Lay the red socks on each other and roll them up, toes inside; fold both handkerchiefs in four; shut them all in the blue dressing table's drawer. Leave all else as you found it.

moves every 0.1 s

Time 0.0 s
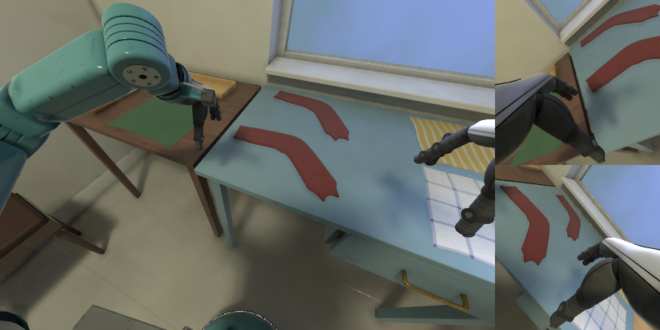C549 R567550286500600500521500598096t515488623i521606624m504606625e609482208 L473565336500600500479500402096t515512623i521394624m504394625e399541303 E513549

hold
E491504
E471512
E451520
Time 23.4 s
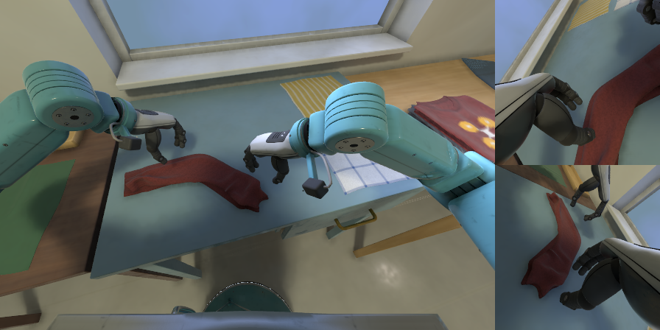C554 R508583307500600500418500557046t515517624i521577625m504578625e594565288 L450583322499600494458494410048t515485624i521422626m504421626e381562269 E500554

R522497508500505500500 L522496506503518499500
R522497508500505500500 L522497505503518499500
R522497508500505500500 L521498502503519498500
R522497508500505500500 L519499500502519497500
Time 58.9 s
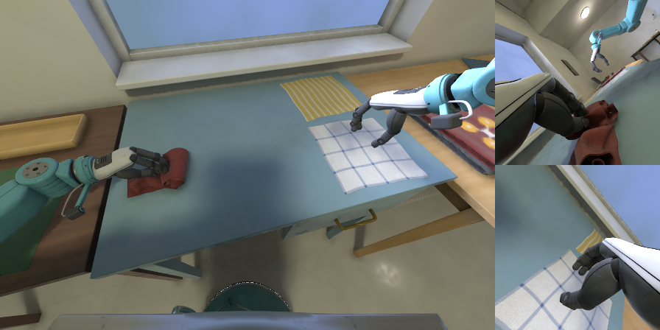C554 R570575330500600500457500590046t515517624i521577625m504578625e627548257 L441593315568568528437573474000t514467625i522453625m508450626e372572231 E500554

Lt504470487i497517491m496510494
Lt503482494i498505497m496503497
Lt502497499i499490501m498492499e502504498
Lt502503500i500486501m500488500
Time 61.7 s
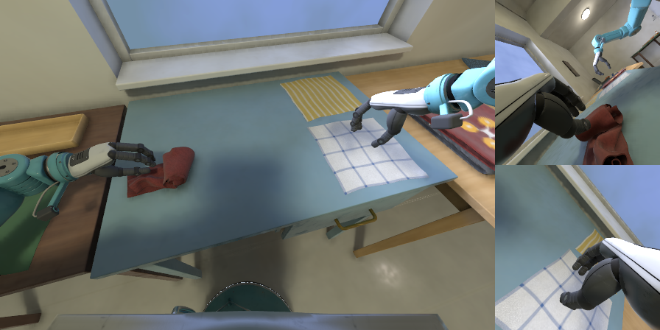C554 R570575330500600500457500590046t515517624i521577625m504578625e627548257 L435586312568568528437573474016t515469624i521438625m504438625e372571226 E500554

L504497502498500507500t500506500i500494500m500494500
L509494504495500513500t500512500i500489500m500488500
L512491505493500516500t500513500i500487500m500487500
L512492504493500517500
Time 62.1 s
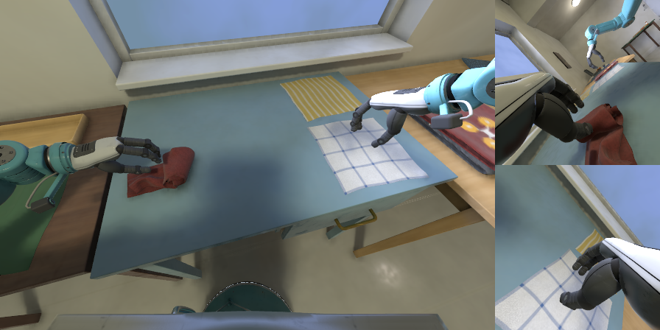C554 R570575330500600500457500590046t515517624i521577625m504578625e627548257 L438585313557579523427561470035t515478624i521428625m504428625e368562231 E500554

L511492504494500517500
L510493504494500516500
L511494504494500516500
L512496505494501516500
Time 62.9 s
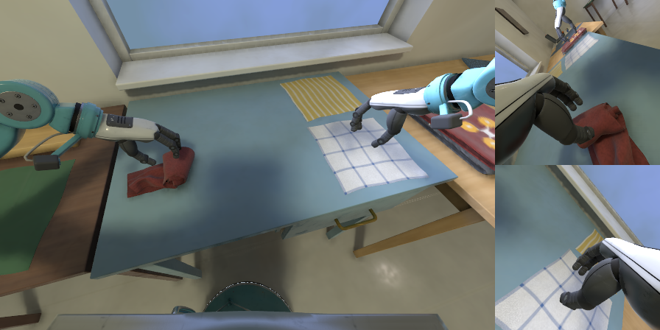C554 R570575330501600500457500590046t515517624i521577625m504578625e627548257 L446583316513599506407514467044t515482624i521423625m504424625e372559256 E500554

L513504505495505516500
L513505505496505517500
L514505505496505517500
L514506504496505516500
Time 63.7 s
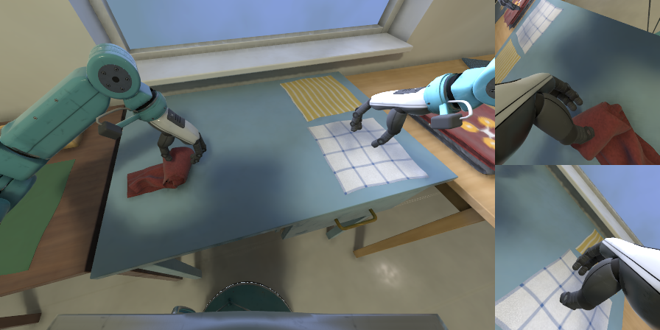C554 R570575330501600500457500590046t515517624i521577625m504578625e627548257 L454589320467594494408466482044t515482624i521423625m504424625e393559283 E500554

L504522501498501508500
L501519500
L500512500500500501500
hold
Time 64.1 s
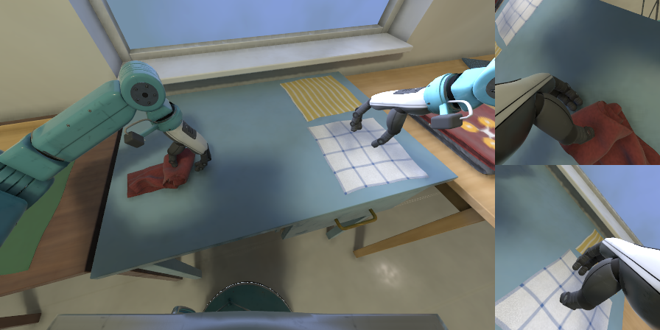C554 R570575330500600500457500590046t515517624i521577625m504578625e627548257 L455596320460591492410459483044t515483624i521423625m504424625e396562284 E500554

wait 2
Lt500497500i500501500m500501500
L499501499t500494500i500505500m500505500
hold
L499501500t500495500i500504500m500505500
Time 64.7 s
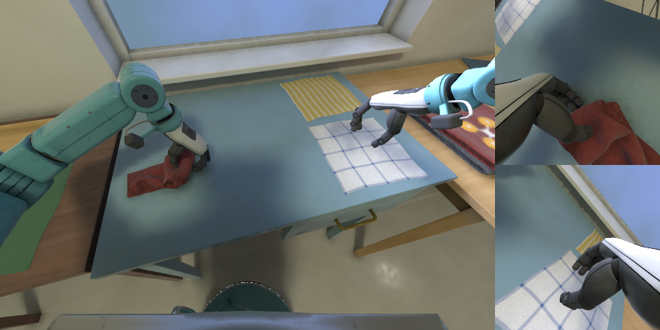C554 R570575330500600500457500590046t515517624i521577625m504578625e627548257 L455597320460591492410459483036t515479624i521427625m504427625e396562284 E500554

L500501500500499499500t500496500i500504500m500505500
L499502500t500496500i500504500m500505500
Lt500496500i500504500m500505500
Lt500495500i500504500m500505500
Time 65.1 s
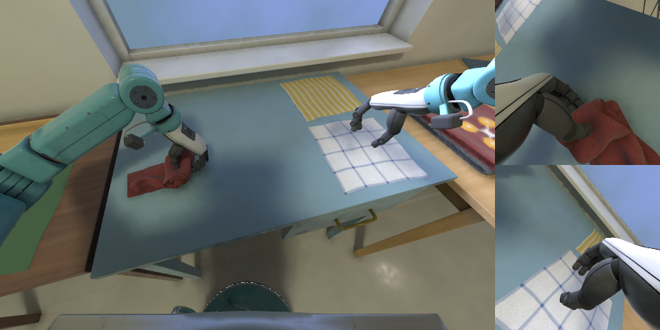C554 R570575330500600500457500590046t515517624i521577625m504578625e627548257 L454597320461592492410460482028t515476625i521432625m504433625e395562283 E500554

L500502499t500495500i500504500m500505500
L499502499t500495500i500504500m500505500
Lt500494500i500505500m500505500
L499502500t500494500i500505500m500505500
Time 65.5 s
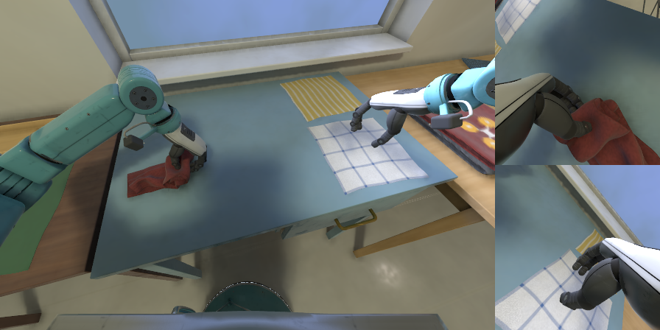C554 R570575330500600500457500590046t515517624i521577625m504578625e627548257 L454597320461592492410460482020t515473625i521436625m504438625e395562283 E500554

L499502500500500499500t500493499i500505500m500505500
L499502500t500497499i500505500m500506500
L499503500i500505500m500506500
L499502499501499499500i500506499m500506499
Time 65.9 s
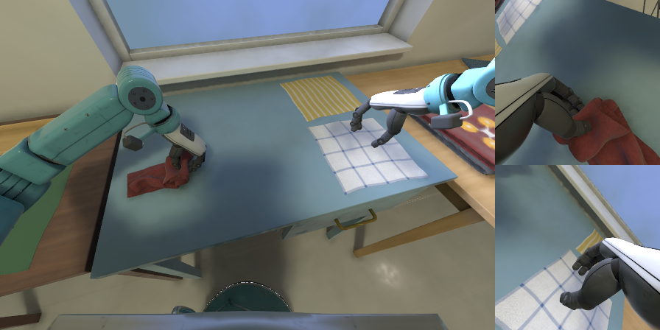C554 R570575330500600500457500590046t515517624i521577625m504578625e627548257 L454598320461592492410461482015t514472625i521441626m504444626e395562283 E500554

L496496499502498493500i500506499m500507499
L494490498503497486500i500506500m500507499
L492486498504497482500m500507499
L492484498504497482500i499506499m500506499
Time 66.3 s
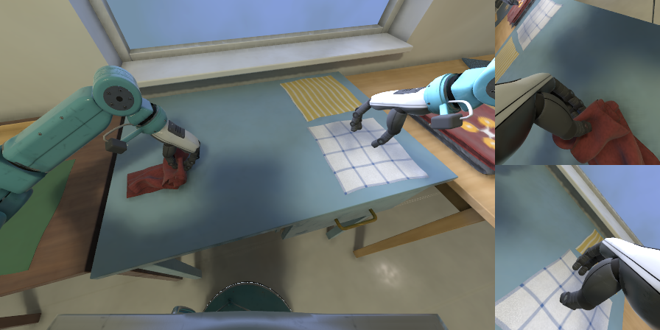C554 R570575330500600500457500590046t515517624i521577625m504578625e627548257 L453594319477597495405476478010t514473625i522446626m504449626e388563276 E500554

L492484498504497482500i499507498
L491484497504497482500t502484496i499509496m501506497
L488485495504497482500t503472491i498516493m501509494e474495468
L486487495505496482500t504464486i498520490m502512493
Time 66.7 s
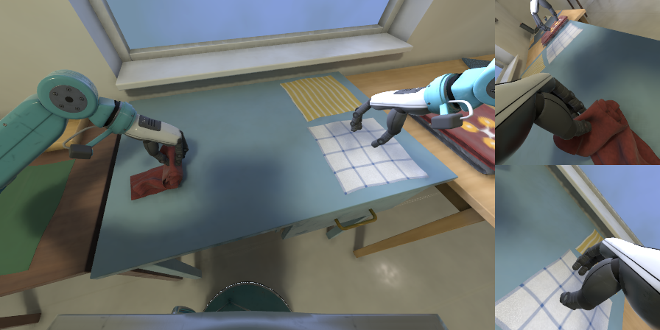C554 R570575330500600500457500590046t515517624i521577625m504578625e627548257 L450588318502600501404503473006t515472625i523450625m504450626e378562264 E500554

L484488494505496482500
L483488493505496482500t504465486m503513493
L482490493505496482500t505465486i497520490
L481494492505497482500t505465486i498521490
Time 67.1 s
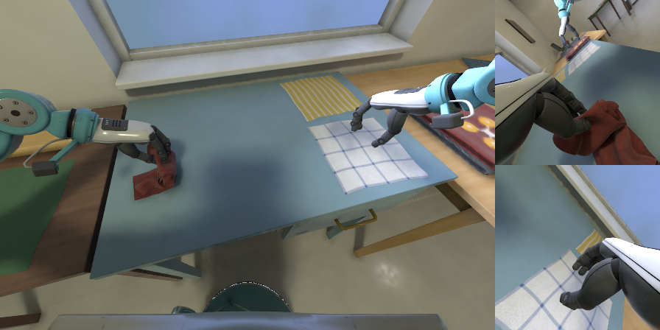C554 R570575330500600500457500590046t515517624i521577625m504578625e627548257 L444583315528596510410529469005t514470625i521450625m504450627e369558248 E500554

L478500491506497482500
L476505490506497483500t505465485i498522489e487473464
L477509491505498485500e491474474
L480510493505498486500m500514492e495484481
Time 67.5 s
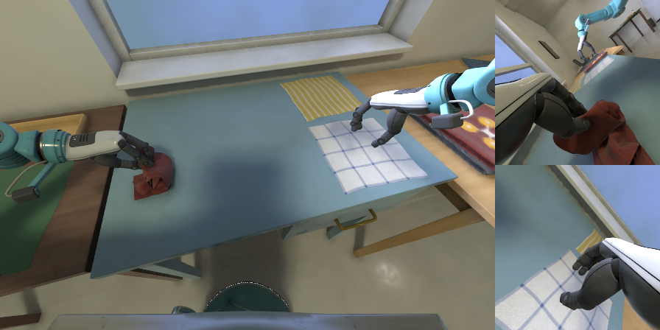C554 R570575330500600500457500590046t515517624i521577625m504578625e627548257 L435584312549585519421552469004t514470625i521451625m505450627e364548234 E500554

L481511493505498487500e499500483
L480514491505499488500e503521479
L478516490504500489500e508538478
L479517491503500490500e512543480
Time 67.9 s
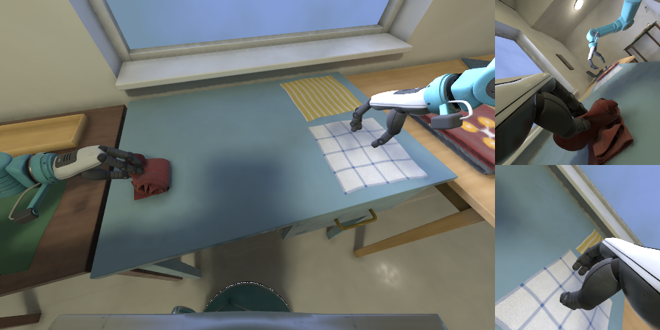C554 R570575330500600500457500590046t515517624i521577625m504578625e627548257 L427588309562574526432567472004t514469625i521451625m506450627e365554225 E500554

L484514493503500492500e512534486
L492508496e508519493
L498503499e503506499
Le500501501
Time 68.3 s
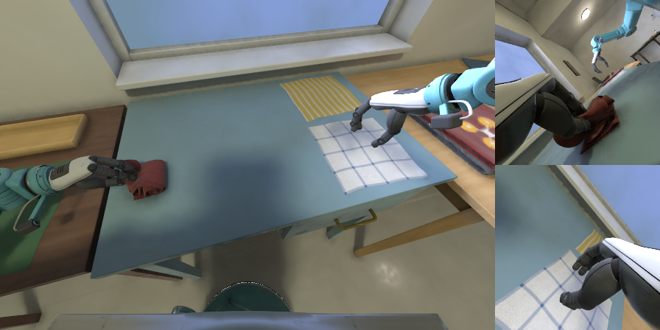C554 R570575330500600500457500590046t515517624i521577625m504578625e627548257 L423592307567568528437573474004t514469625i521451625m506450627e368564222 E500554

hold
hold
hold
L500500500500500499500t505465486
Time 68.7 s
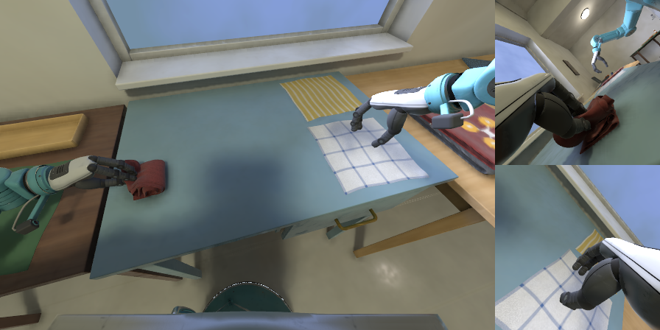C554 R570575330500600500457500590046t515517624i521577625m504578625e627548257 L423592307567569528437573474004t514469625i521451625m506450627e368564221 E500554

L500500500t504471489i498516492m499510494
Lt502484495i500502497m499499497e502504499
Lt501497499i500489501m499488500
Lt501500500i499488500m500488500
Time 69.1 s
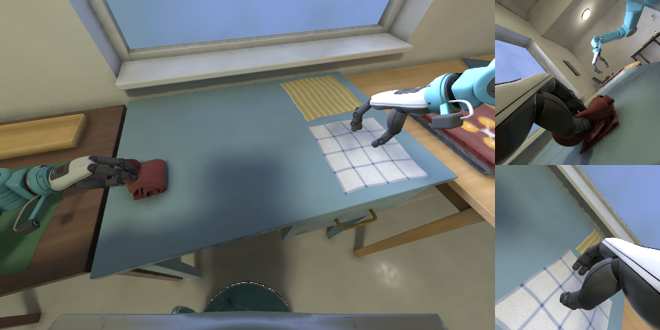C554 R570575330500600500457500590046t515517624i521577625m504578625e627548257 L423592307568568528437573474008t514468624i522446626m504444627e369565221 E500554

Li499489499m500491498
Li499493499m500496498
Li500498500m500500499
Li500501500
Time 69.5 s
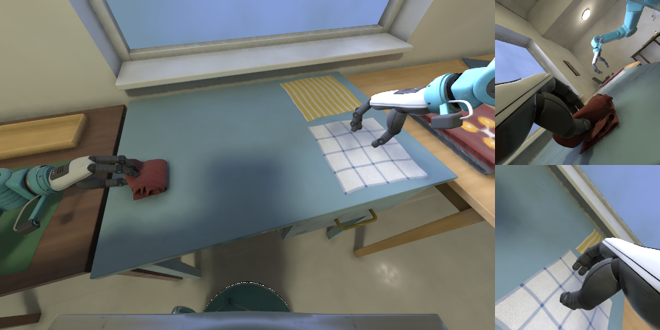C554 R570575330500600500457500590046t515517624i521577625m504578625e627548257 L423592307568568528437573474019t515469625i521435625m504436625e369565221 E500554

Lt500498499i500499500m500499500e501502500
L499500500t500493499i500501500m500501500e503506499
L499499500t501492498i500502499m500501499e503507499
Lt501491498i500505499m500502499e503507499
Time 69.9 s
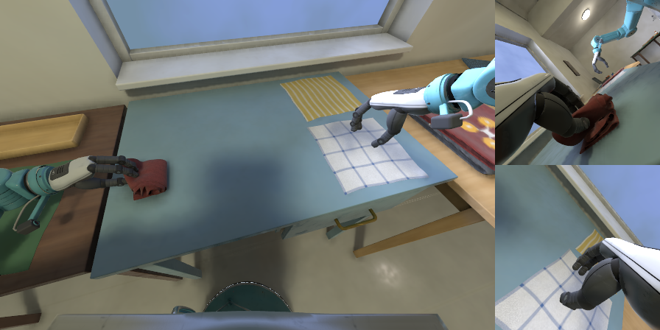C554 R570575330500600500457500590046t515517624i521577625m504578625e627548257 L423592307568568528437573474013t515464624i521436625m504437625e370567221 E500554

L498497499t501495498i500503499
L494494498t500497500m500501500e502503497
L492492496t500499500i500501500e502503496
L491491496i500500501e502503495
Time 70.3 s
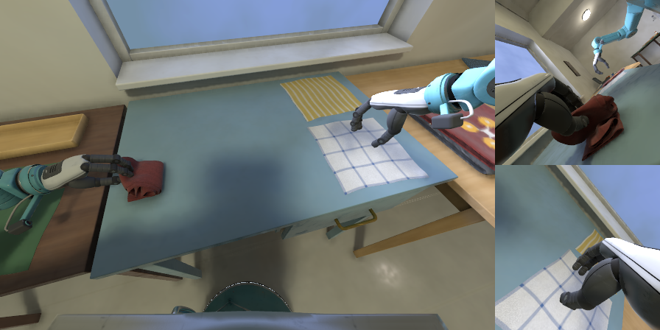C554 R570575330500600500457500590046t515517624i521577625m504578625e627548257 L421590306568568528437573474010t515462624i521438625m504437625e370568220 E500554

L490489496t500499500e503504495
L489488496t500501500e504506496
L491492496e503505497
Le501503499
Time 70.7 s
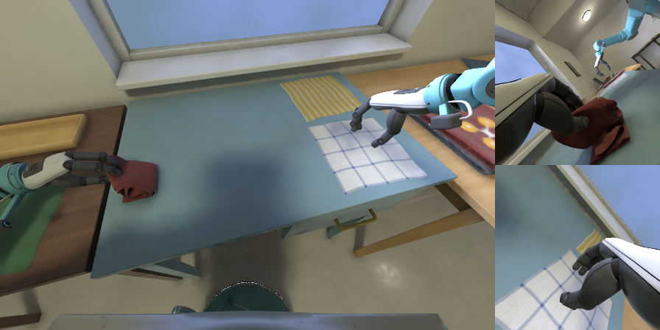C554 R570575330500600500457500590046t515517624i521577625m504578625e627548257 L417586305568568528437573474012t515464624i521437626m504438625e372570218 E500554

hold
hold
Li500500499
hold
hold
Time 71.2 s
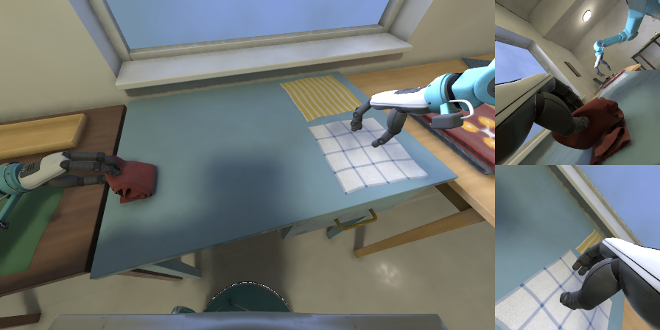C554 R570575330500600500457500590046t515517624i521577625m504578625e627548257 L417585304568568528437573474012t515464624i521437625m504438625e372570217 E500554

L501504500t500500501i500499500
L501508501t500505501i500496501m500496501e505509501
L501510501t500513501i500491501m500490501e507512501
L501509500t500517500i500488500m500487500e507511501
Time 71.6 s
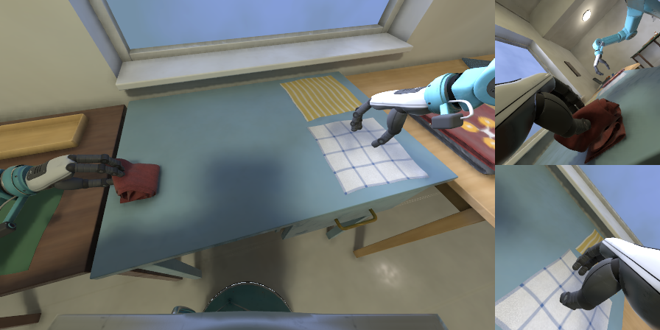C554 R570575330500600500457500590046t515517624i521577625m504578625e627548257 L417588305568568528437573474026t515472625i521431626m504431626e373573218 E500554

L501509500m500490500e505508501
L501509500
L501506500
L500502500
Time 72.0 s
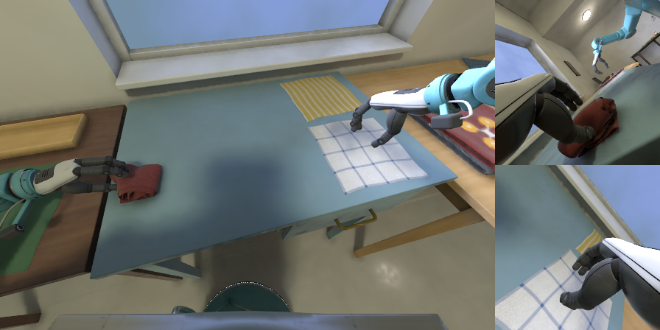C554 R570575330500600500457500590046t515517624i521577625m504578625e627548257 L417591305568568528437573474043t515482624i521424625m504424625e375576218 E500554

hold
L499499500
L496497499
L492494497
L490493496
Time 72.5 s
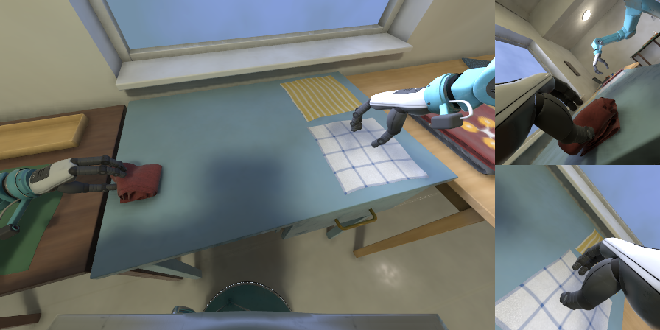C554 R570575330500600500457500590046t515517624i521577625m504578625e627548257 L416590304568568528437573474043t515482625i521424625m504424625e375575218 E500554

L489492495
L488491495
L486490495
L485489495
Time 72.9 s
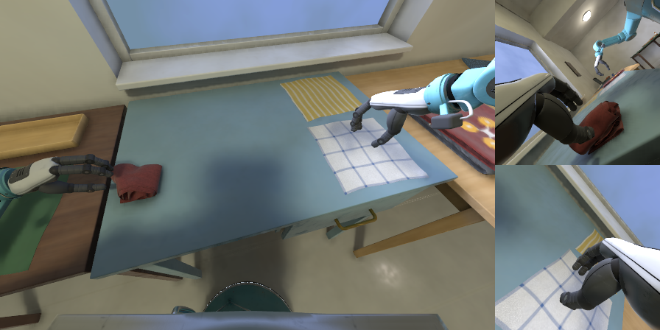C554 R570575330500600500457500590046t515517624i521577625m504578625e627548257 L411586302568568528437573474043t515482625i521424625m504424625e374573216 E500554

L485489495
L490493496
hold
hold
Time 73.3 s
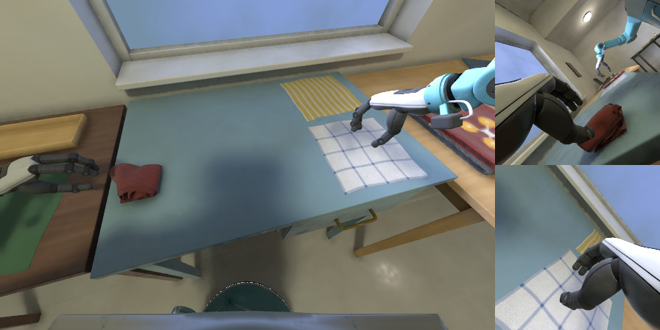C554 R570575330500600500457500590046t515517624i521577625m504578625e627548257 L407583300568568528437573474043t515482625i521424625m504424625e373572215 E500554

hold
L500488500t500505500i500495500m500495500e496493500
L502478501499499501500t500507500i500493500m500493500
L511477506497496503500
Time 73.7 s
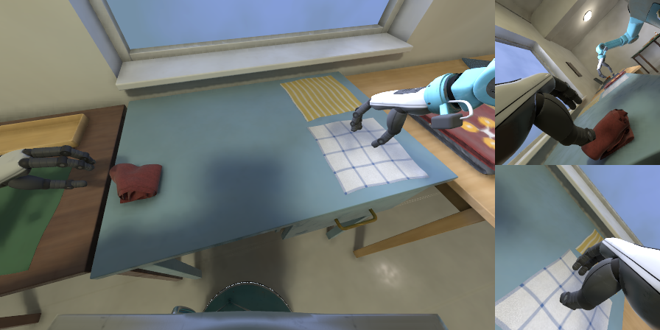C554 R570575330500600500457500590046t515517624i521577625m504578625e627548257 L407578301567569528437572472053t515487625i521419625m504419626e372570215 E500554

L520483512494492505500
L526490516492489507500
L529496517492487507500m500499500
L530499518491487507500e489474504
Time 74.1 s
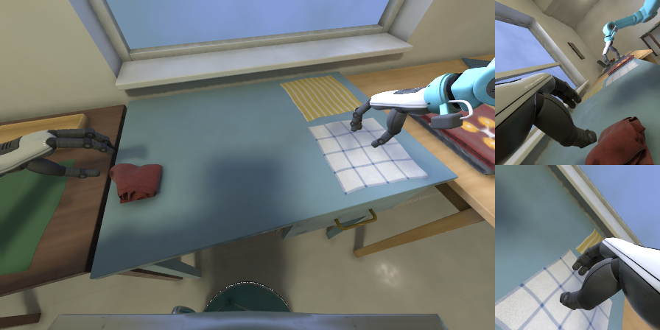C554 R570575330500600500457500590046t515517624i521577625m504578625e627548257 L418575307555578529436562454057t515489625i521417625m504417625e369564215 E500554

L530500518491487508500
L530500519491486508500
L530499519492486508500
L529499518492487507500
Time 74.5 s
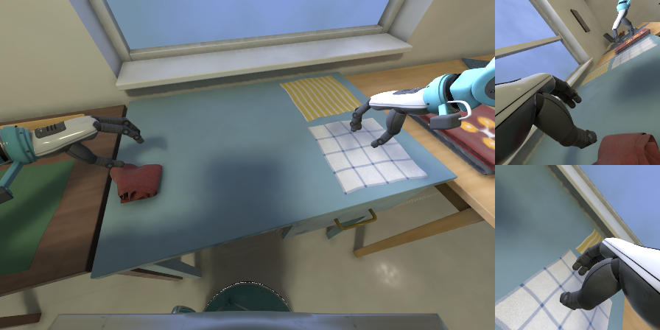C554 R570575330501600500457500590046t515517624i521577625m504578625e627548257 L429575315540588527440547435058t515489624i521417625m504417625e364548223 E500554

L529499517492488507500
L528499517492488507500
L527499516493488507500
L527499517493488507500e513461548
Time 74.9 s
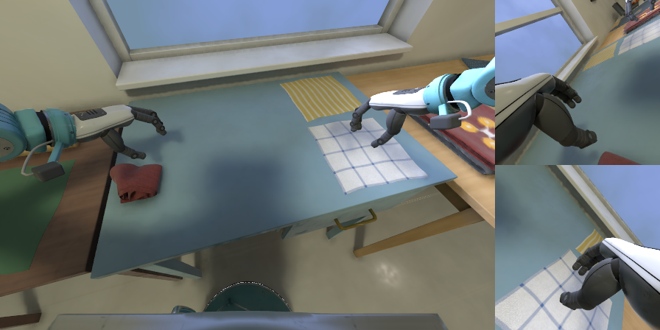C554 R570575330501600500457500590046t515517624i521577625m504578625e627548257 L440575322526594522448533421058t515489624i521417625m504417625e364529240 E500554

L528499518492487507500e521463552
L530500520491487507500
L530499520491486507500
L530499519492486507500
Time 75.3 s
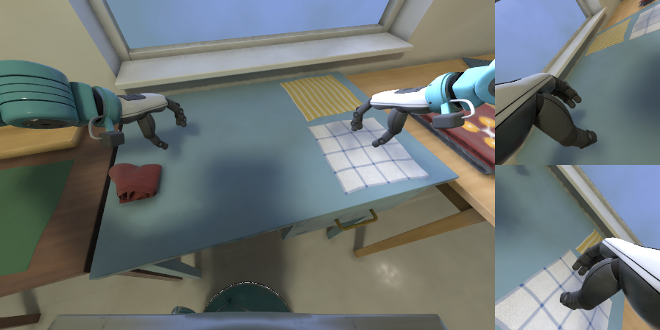C554 R570574330501600500457500590046t515517624i521577625m504578625e627548257 L452574330513598513461517409058t515489624i521417625m504417625e374513261 E500554

L530499520492487507500
L530499520491487507500e547477541
L530500520491487508500e546487538
L524500515494490506500e536497529
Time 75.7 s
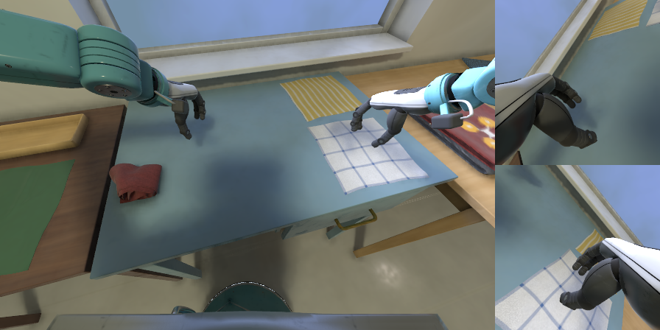C554 R570575330501600500457500590046t515517624i521577625m504578625e627548257 L464575338501600501478502403058t515489624i521417625m504417625e393504279 E500554

L512500507497495503500e517502514
Le504501503
hold
hold
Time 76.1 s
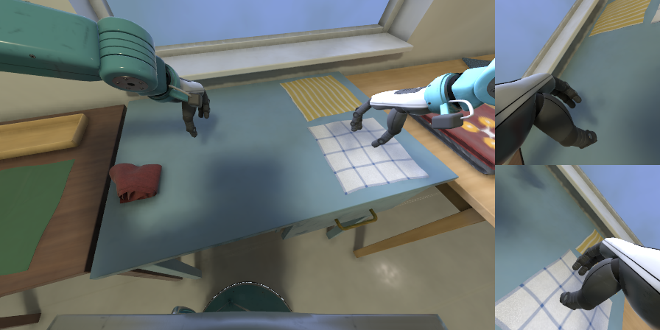C554 R570575330500600500457500590046t515517624i521577625m504578625e627548257 L465575339500600500480500402058t515489624i521417625m504417625e398504283 E500554

hold
B499496501
B497489504
B495480506
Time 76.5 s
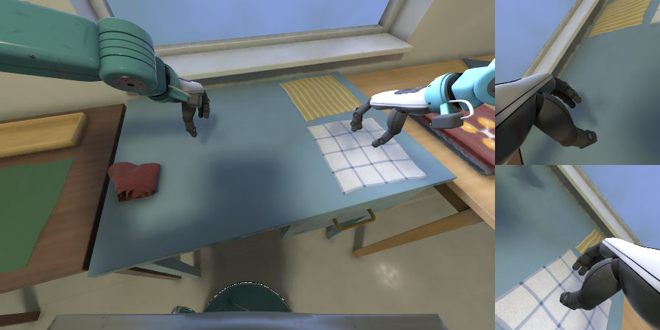C554 R570575330501600500457501590046t515517624i521577625m504578625e627548257 L465575339500600500480500402058t515489624i521417625m504417625e397504283 E500554

B493473508
B492466510
L501500500 B491459512
B489452514
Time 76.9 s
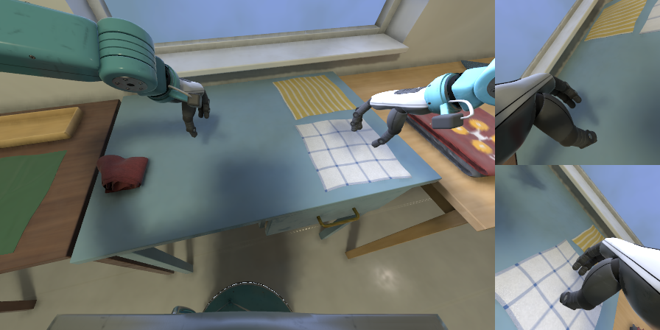C554 R570575330501600500457501590046t515517624i521577625m504578625e625548257 L465575339500600500480500402058t515489624i521417625m504417625e396504284 E500554

B488447515
B487443516
B486439518
B485436519
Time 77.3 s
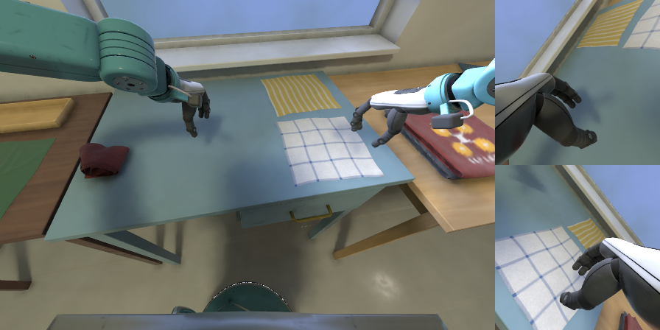C554 R570575330501600500457501590046t515517624i521577625m504578625e624548257 L465575339500600500480500402058t515489624i521417625m504417625e395504285 E500554

B485433520
B485432520
B485431520
B485432520
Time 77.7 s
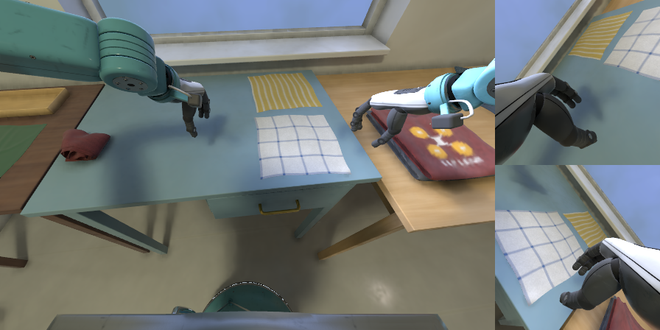C554 R570575330501600500457500590046t515517624i521577625m504578625e624548257 L465575339500600500480500402058t515489624i521417625m504417625e394504285 E500554

B485433520
B486436519
B486439518
B487443517
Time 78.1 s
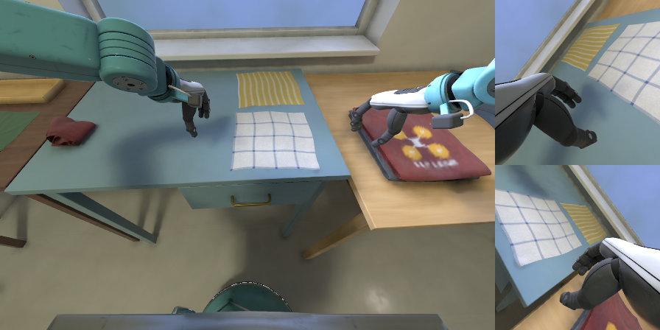C554 R570575330500600500457500590046t515517624i521577625m504578625e624548257 L465575339500600500480500402058t515489624i521417625m504417625e395504284 E500554

B488448515
B489453513
B491459512
B492466510
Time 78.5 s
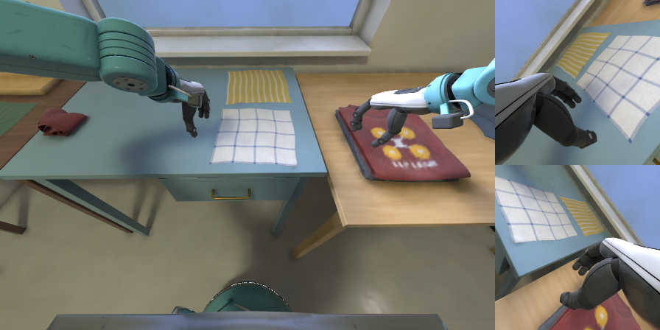C554 R570575330500600500457500590046t515517624i521577625m504578625e625548257 L465574339500600500480500402058t515489624i521417625m504417625e396504284 E500554

B494474508
B495482506
R499500500 B497489503
hold
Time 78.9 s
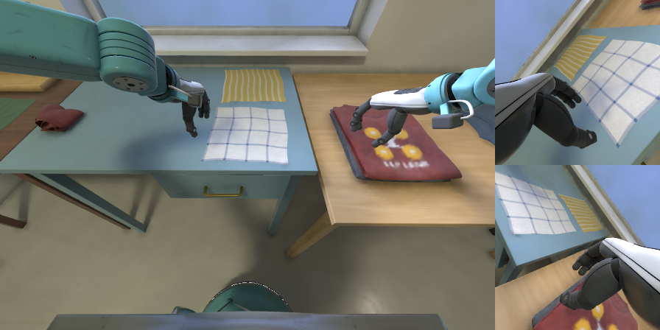C554 R570575330500600500457500590046t515517624i521577625m504578625e627548257 L465575339500600500480500402058t515489624i521417625m504417625e397504283 E500554

hold
hold
hold
hold
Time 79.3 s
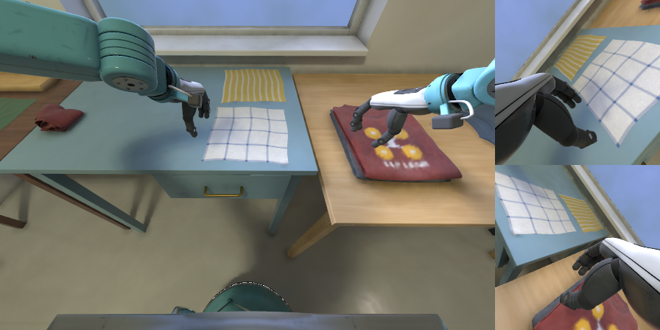C554 R570575330500600500457500590046t515517624i521577625m504578625e627548257 L465575339500600500480500402058t515489624i521417625m504417625e398504283 E500554

hold
L498499501500499500500
L493497501500498499500
L487494502500496498500e492496492
L481492503501494497500e490493488
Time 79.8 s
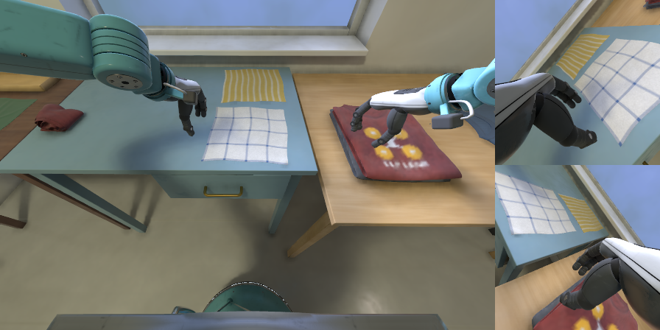C554 R570575330500600500457500590046t515517624i521577625m504578625e627548257 L463574339501600500483500401058t515489624i521417625m504417625e396504281 E500554

L476489504501492497500e486492484
L471487503501491495500e482494480
L466484503501489493500e479493475
L462483501501487491500e477494471
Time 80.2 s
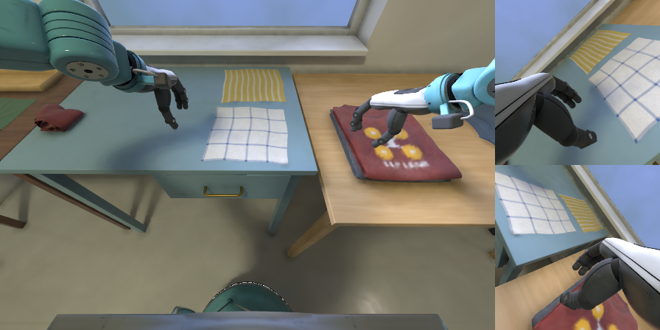C554 R570575330500600500457500590046t515517624i521577625m504578625e627548257 L451568340509600502496503400058t515489624i521417625m504417625e389500273 E500554

L461482499501486490500e475497468
L461481496501485487500e474501465
L461481493501485484500e474505462
L463483491500485482500e474510460
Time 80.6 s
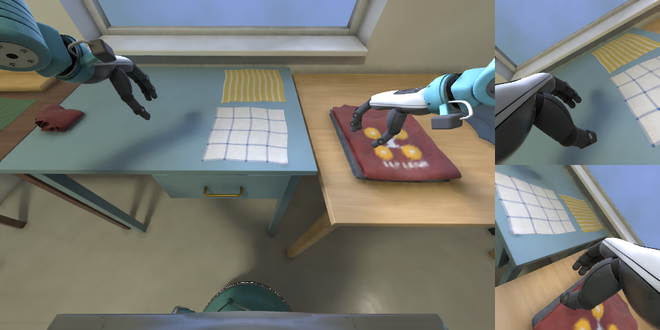C554 R570575330500600500457500590046t515517624i521577625m504578625e627548257 L435560339526596508518503402058t515489624i521417625m504417625e378501258 E500554

L467487489500484479500e475517461
L471491487499484478500e477521462
L476495484497485477500e480525465
L481501483495485476500e483529469
